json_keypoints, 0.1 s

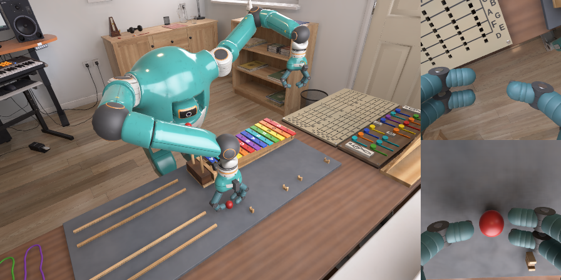R 546 -150 24, 0 0 -100, 9 100 0, 31, tips 0 -25 130, 12 24 131, -12 24 131. L 338 470 172, 0 0 -100, -52 -85 1, 28, tips 0 24 129, 12 -22 131, -12 -22 130. Base. Camera 956 -511 662, -66 49 -57, 64 77 -7
{"right": {"points": [546.3, -149.3, 144.5, 544.2, -175.4, 24.6, 548.8, -124.2, 24.4], "thumb": [0.0, -24.6, 129.6], "index": [11.5, 23.6, 130.9], "middle": [-11.5, 24.2, 131.0]}, "left": {"points": [338.5, 470.5, 291.5, 325.5, 449.2, 171.7, 350.7, 490.6, 171.4], "thumb": [0.0, 23.5, 129.2], "index": [11.5, -21.9, 130.8], "middle": [-11.5, -22.1, 130.4]}, "base": [0.0, 0.0, 0.000]}

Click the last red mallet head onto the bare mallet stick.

{"right": {"points": [546.1, -149.0, 137.2, 544.3, -171.8, 17.3, 548.3, -127.0, 17.2], "thumb": [0.0, -22.4, 129.6], "index": [11.5, 18.7, 131.0], "middle": [-11.5, 18.7, 131.0]}, "left": {"points": [338.5, 470.3, 291.6, 325.3, 449.0, 171.8, 350.6, 490.5, 171.5], "thumb": [0.0, 22.9, 130.0], "index": [11.5, -21.4, 130.6], "middle": [-11.5, -22.2, 130.3]}, "base": [0.0, -0.1, 0.000]}
